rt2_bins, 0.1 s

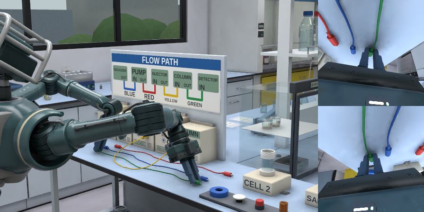R 455 -428 20, 0 -49 -87, 100 1 0, 14. L 456 106 19, 0 50 -87, -100 1 1, 14. Base. Camera -585 -1374 521, 67 72 -18, 73 -69 -1

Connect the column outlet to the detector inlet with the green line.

0 129 129 132 128 128 137 255 129 126 134 128 128 119 255 128 128 128
